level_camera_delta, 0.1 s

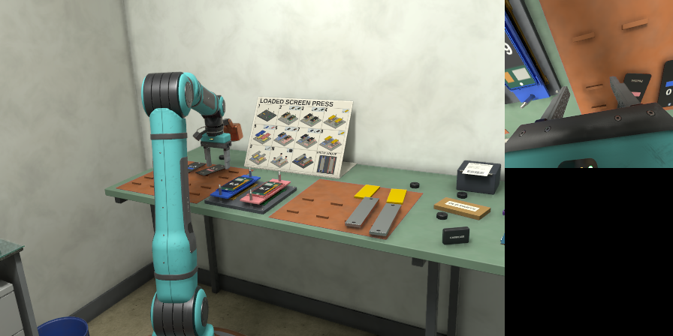R -173 613 1900, 1 100 0, -85 1 53, 75. Base. Camera 683, -2 32 95, 100 7 0

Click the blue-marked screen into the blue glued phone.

R456501552500500501500 B500500500
